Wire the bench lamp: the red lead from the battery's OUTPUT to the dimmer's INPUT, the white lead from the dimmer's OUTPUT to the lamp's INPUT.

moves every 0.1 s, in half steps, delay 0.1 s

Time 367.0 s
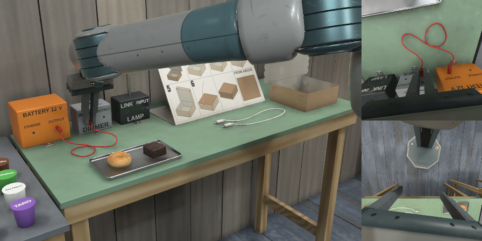C522 R574549495500600500410500456128e633485556 L428619552483595524417500444012e464542454

L489498517
L493498512
hold
hold
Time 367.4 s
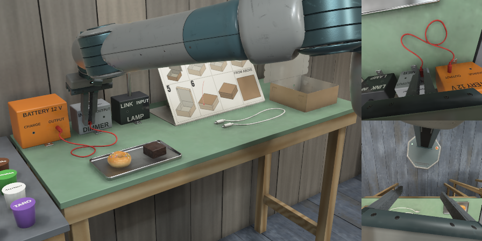C522 R574549495500600500410500456128e633485556 L427619553484596524417500444012e466542457

hold
L498498504
L504498498
L504498496
hold
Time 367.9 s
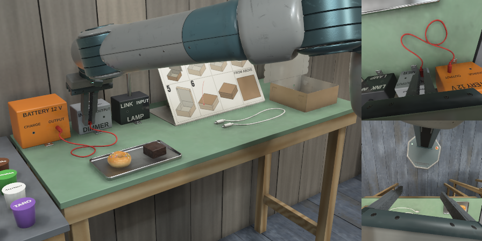C522 R574549496500600500410500456128e633485556 L427619553483595524417500444012e465542456

hold
hold
hold
hold
hold
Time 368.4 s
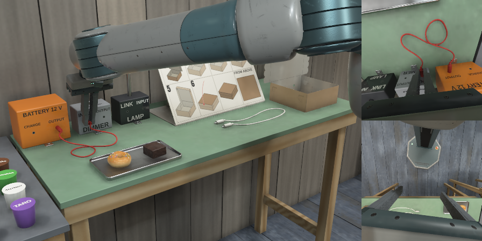C522 R574549496500600500410500456128e633485556 L427619553482595525417500444012e464542455

L504498498500500500518
hold
hold
hold
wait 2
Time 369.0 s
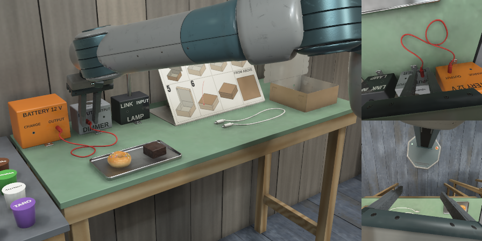C522 R574549496500600500410500456128e633485556 L427619553482595525417500444030e464542455

R519498507 L509474493
R537498517 L517450487500498500500
R556498526 L541426483500490500500e482466475
R568500529 L570418481500478500500e482460479
R574500534 L597434491500466500500
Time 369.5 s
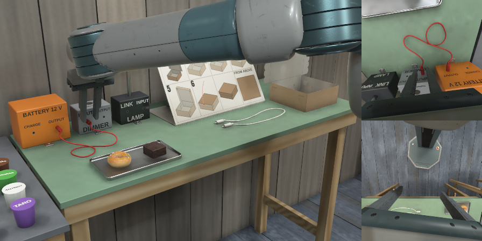C522 R578549498500600500410500456128e638486558 L429614551482595525418500442030e462539452

R574500534 L614458499500458500500
R574498536 L626482507500452500500
R574498536 L629492512500450500500
R572498533e591514513 L629494512498448500500
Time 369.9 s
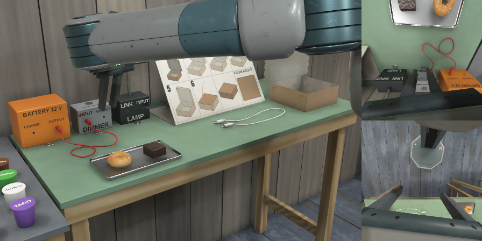C522 R590549503500600500410500456128e651488561 L446605551477595521432500426030e461536451

R568500529e586512508 L629494514500448500500e539508569
R556500524 L629494516500448500500e546510578
R543500517 L629498520500450500500e552510580
R525498510 L627502524500450498500e561514589
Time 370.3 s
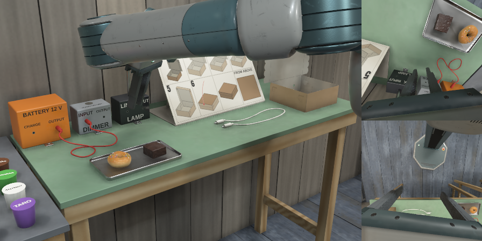C522 R600549509500600500410500456128e665489562 L467605553471595514456500410030e466537461

L624504527500450498500
R504498500 L622506531500448500500
L622508535500448500500
L621512539500448500500
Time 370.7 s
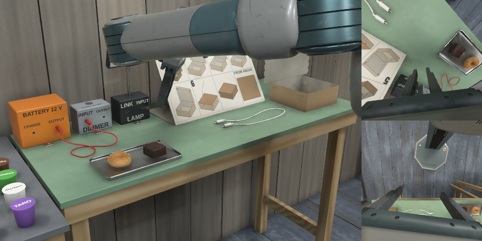C522 R603549510500600500410500456128e669490562 L487605557469595505484500401030e477540474

L621514543500450500500e605518592
L621516545500450500500e613514591
L619516549500450500500e622510587
L619516549500450500500e630510582
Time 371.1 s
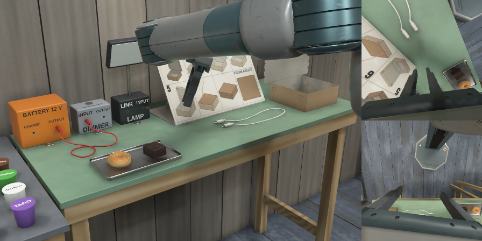C522 R604549510500600500410500456128e669490562 L507608564469595496513500401030e493543489

L615518549502450500500e635508576
L605516544502456500500
L591514537502462502500
L568508527502472502500
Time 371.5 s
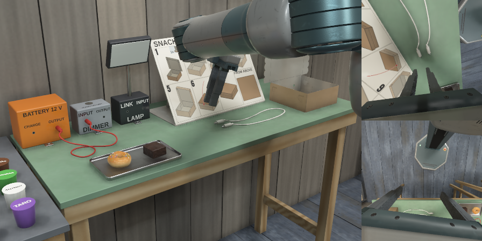C522 R604549510500600500410500456128e669490562 L526611572472595487540499408030e514544501

L547504518502480500500
L525502508
hold
hold
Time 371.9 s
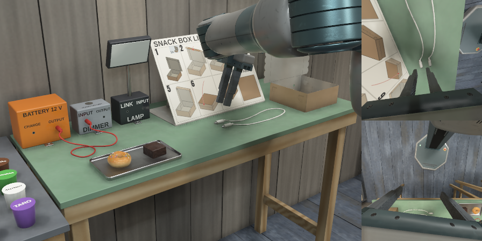C522 R604549510500600500410500456128e669490562 L535612576473595483553500415030e527544506

hold
hold
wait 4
R498498496 L496496496
R498496494
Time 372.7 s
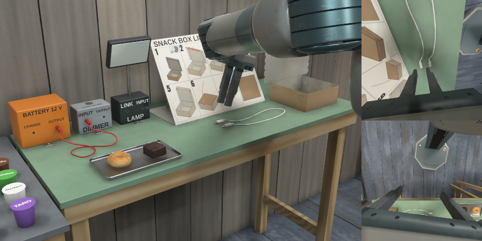C522 R604549510500600500410500456128e669490562 L536613576474595484553500415030e527544506

L496496496
L496498496
R498498496
hold
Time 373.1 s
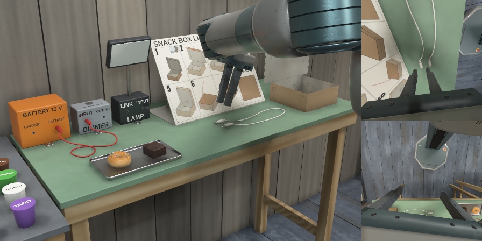C522 R604549510500600500410500456128e669490562 L535613576474595484553500415030e526544506

hold
L496514496500498500500
L490532493
L486556493500496500500
L485566491
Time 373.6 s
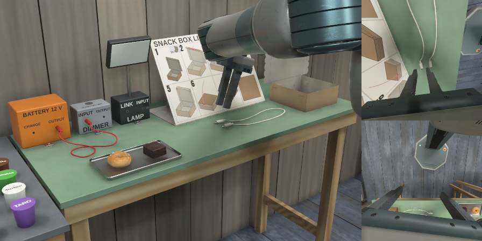C522 R604549510500600500410500456128e669490562 L534617576474595483554500416030e527546506

L488564493
L494554494
L498538496
L500528496
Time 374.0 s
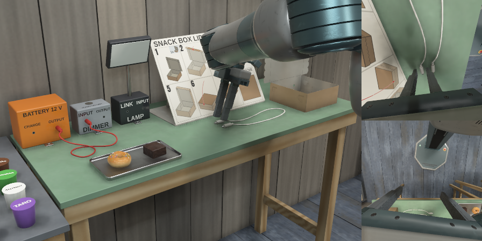C522 R604549510500600500410500456128e669490562 L532626576474595483555499416030e529550505

hold
hold
hold
L498500496500500500471
hold
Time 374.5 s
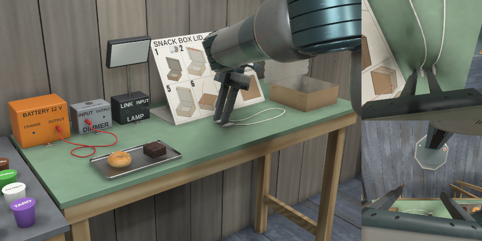C522 R604549510500600500410500456128e669490562 L533629576474595483554500416030e530552505

hold
hold
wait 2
L498480494500502500500
L494456494500506500500e478478500
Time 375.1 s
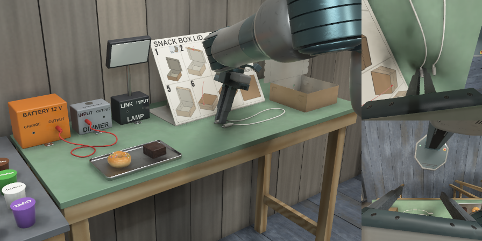C522 R604549510500600500410500456128e669490562 L533629576474595483554500416012e530552505

L485428491500518500500e450466494
L471412486500530500500
L452422474500540500500
L434440467498544500500
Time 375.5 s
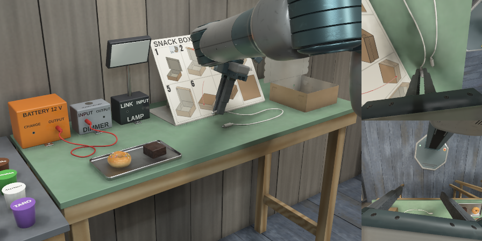C522 R604549510500600500410500456128e669490562 L529616574471595488542501409012e518546503

L417464458498546500500
L405480455498546498500
L399488452498548498500e393492434
L397492450498548500500e397490430
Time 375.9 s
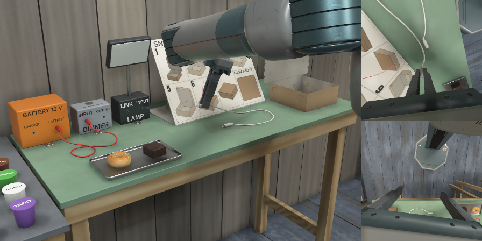C522 R604549510500600500410500456128e669490562 L516612569469595494520500402012e505545496

L399494450498548500500e403488427
L399494450500548500500e406490421
L399494450500548500500e410488417
L399494450500548500500
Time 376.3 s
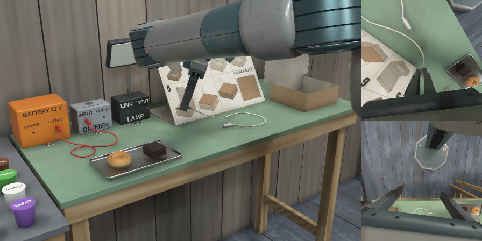C522 R603549510500600500410500456128e669490562 L500611561469595502492500400012e487544484

L401494450498548500500
L401494450498548500500
L401494452500548500500
L401496456500546500500
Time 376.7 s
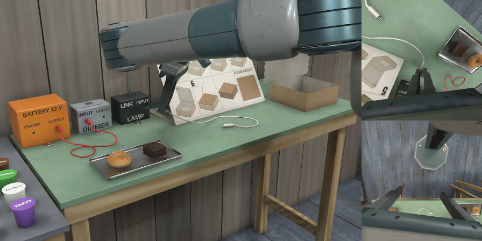C522 R603549510500600500410500456128e669490562 L483611554470595510465499406012e473542470

L400500464500546500500e450484420
L400504474500548500500
L399510486500548500500
L398516498500548500500
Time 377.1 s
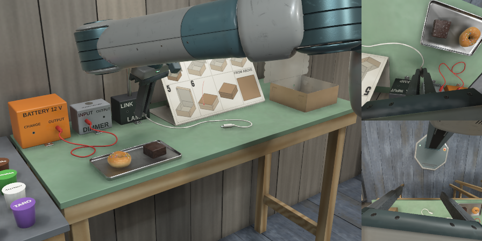C522 R603549510500600500410500456128e669490562 L467611549474595518442499419012e464539456

L401520509500546500500
L404522517502544500500
L416522526502534502500
L431522533502524502500
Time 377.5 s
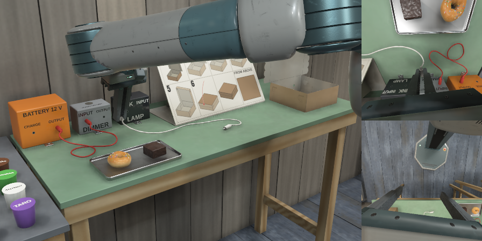C522 R603549510500600500410500456128e669490562 L450615551481595523423500436012e461539450

L453518535502514502500
L472514530
L487506519
L495502510
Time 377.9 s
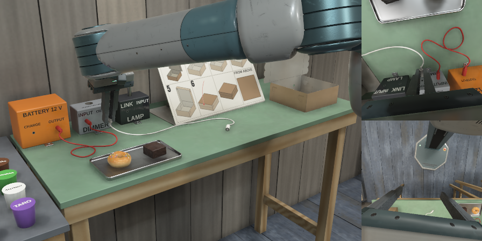C522 R603549510500600500410500456128e669490562 L442618556483595525418500443012e464541454

hold
hold
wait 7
L504496500
hold
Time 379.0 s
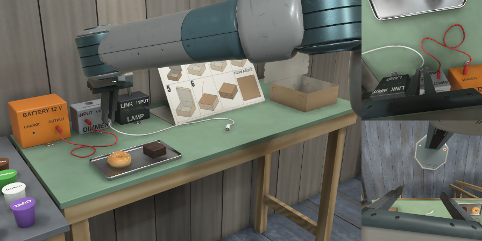C522 R603549510500600500410500456128e669490562 L442619557482595526418500443012e465542455

hold
L504496498
hold
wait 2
L500498506
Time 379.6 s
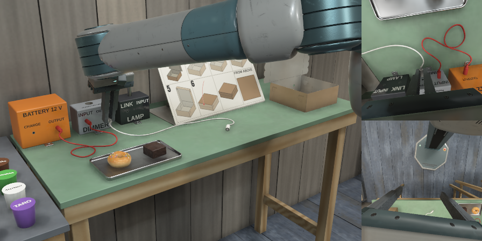C522 R603549510500600500410500456128e669490562 L442619557482595526418500443012e465542456

L497500512
L497500516
L495498514
L495496512
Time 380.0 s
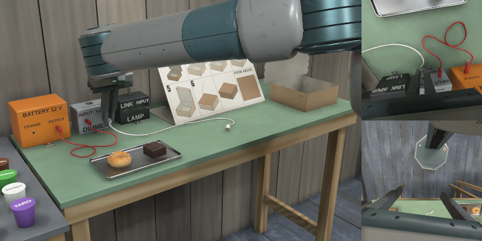C522 R603549510500600500410500456128e669490562 L441619559482595526418500443012e466542457

L495496510
L493496512
L491496515
L489496517
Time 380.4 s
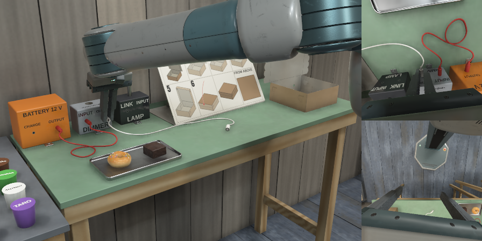C522 R603549510500600500410500456128e669489562 L440619561483595525418500443012e468542461

L489496519
L489496517
hold
hold
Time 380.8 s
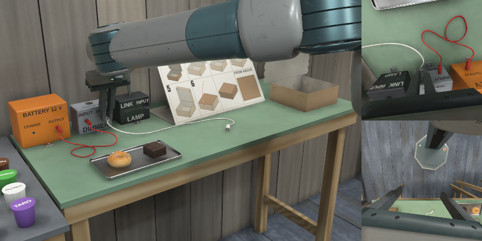C522 R603549510500600500410500456128e669490562 L439619562483596524418500443012e469542463

hold
L500496504e498494500
L504496496
hold
L504496496
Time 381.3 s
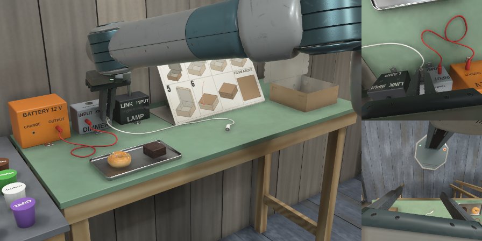C522 R603549510500600500410500456128e669490563 L439619562482595525418500443012e469541463

hold
hold
hold
hold
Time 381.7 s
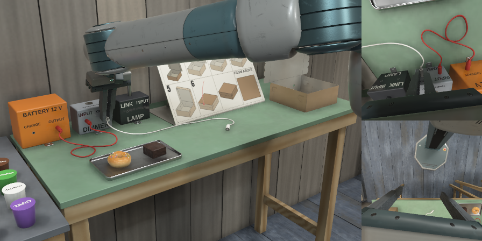C522 R603549510500600500410500456128e669490563 L439619562482595526418500443012e468541461

L504496496500502500518
hold
L504496496
hold
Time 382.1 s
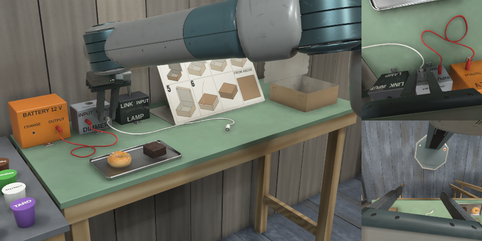C522 R603549510500600500410500456128e669489562 L440619561482595526417500444030e467541461

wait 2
L507474492
L515450487500498500500
L534426478500488500500
L554420472500476500500
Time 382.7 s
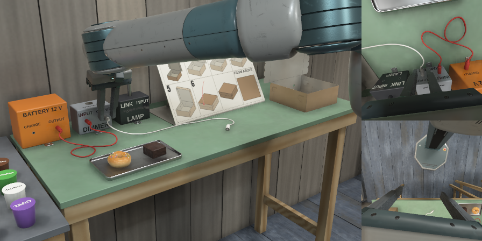C522 R603549510500600500410500456128e669490562 L440616561482595526417500444030e466540460

L572436473500464500500
L582460478500456500500
L588482483498452500500e510492521
L589492485498450500500
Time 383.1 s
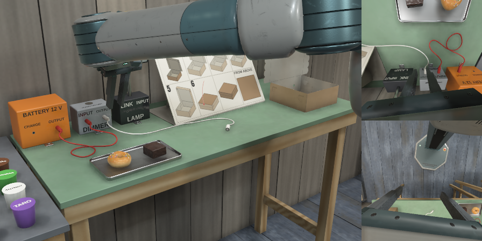C522 R603549510500600500410500456128e669490562 L452605556477595522430500428030e464535457

L589492487500448500500
L589492485500448500500
L589494487500448500500
L589496489500448500500
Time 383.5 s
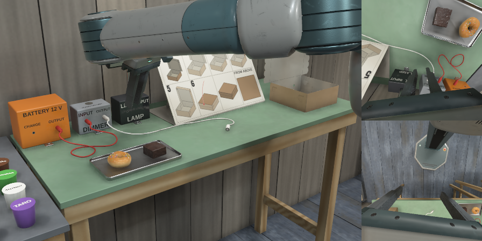C522 R603549510500600500410500456128e669490562 L464605555472595516451500413030e466535460

L589498493500448500500
L591500495500448500500
L590502497498450498500e546512560
L588504501500450498500e549512562
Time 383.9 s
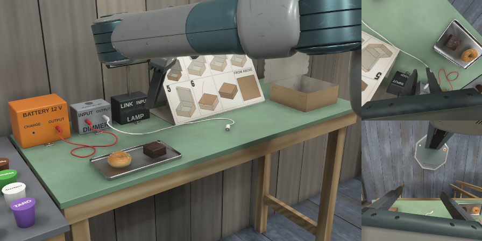C522 R603549510500600500410500456128e669490562 L478604553469595507478500402030e471538468

L588506505500450500500e553510562
L588508509500448500500e559516563
L587510511500448500500
L587512515500448500500
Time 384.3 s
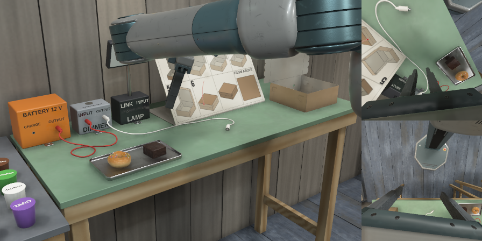C522 R603549510500600500410500456128e669490562 L493606554469595498507500400030e479539477

L587512517500450500500
L589512519500450500500
L589514519500450500500
L589514519500448500503
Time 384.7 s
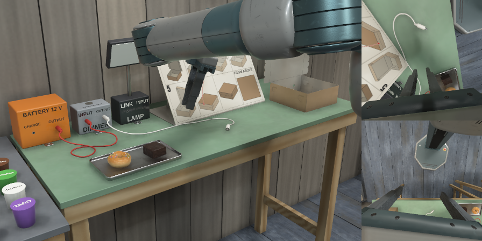C522 R603549510500600500410500456128e669490562 L507608557471595489535500406030e490543487

L589514519500448500500
L589514519502448500500e581514548
L589514519502450500500e579510544
L585514518502452500500
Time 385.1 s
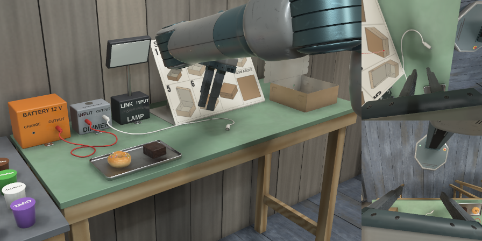C522 R603549510500600500410500456128e669489562 L522611560476595480561499421033e503547495

L579512516500456500500
L567510513500462500500
L551506512502470500500e558518522
L536504507502480500500e549528514
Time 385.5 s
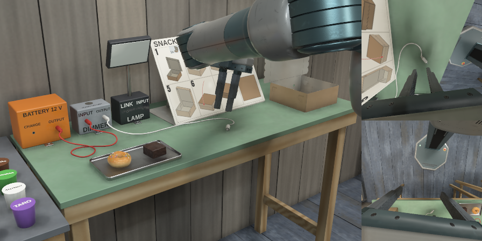C522 R604549510500600500410500456128e669489562 L535613563481595475580500439033e515548501

Le532526504
L508502499500496500500
hold
hold
